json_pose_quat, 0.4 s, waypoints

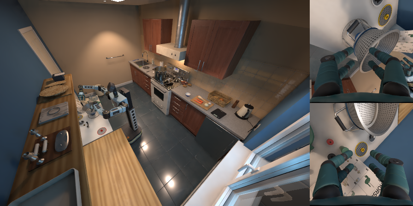R 427 -543 248, 41 44 -80, 55 58 60, 38, tips 19 -27 131, 19 27 131, -19 27 131, -19 -27 131. L 383 -216 207, 11 -62 -78, 55 -61 57, 34, tips 18 25 132, 19 -25 131, -19 -25 131, -19 25 131. Base. Camera 566 1280 1330, -56 -51 -66, -67 74 0
{"right": {"position": [0.427, -0.543, 0.248], "rotation": [0.114, 0.351, 0.881, 0.297], "gripper": 0.038, "thumb": [0.019, -0.027, 0.131], "index": [0.019, 0.027, 0.131], "middle": [-0.019, 0.027, 0.131], "ring": [-0.019, -0.027, 0.131]}, "left": {"position": [0.383, -0.216, 0.207], "rotation": [0.330, 0.897, 0.291, -0.043], "gripper": 0.034, "thumb": [0.018, 0.025, 0.132], "index": [0.019, -0.025, 0.131], "middle": [-0.019, -0.025, 0.131], "ring": [-0.019, 0.025, 0.131]}, "base": [0.000, 0.000, 0.000]}

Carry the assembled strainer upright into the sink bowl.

{"right": {"index": [0.019, 0.026, 0.131], "middle": [-0.019, 0.026, 0.131], "ring": [-0.019, -0.026, 0.131]}, "left": {"position": [0.407, -0.189, 0.210], "rotation": [0.249, 0.718, 0.618, -0.200], "ring": [-0.019, 0.026, 0.131]}}
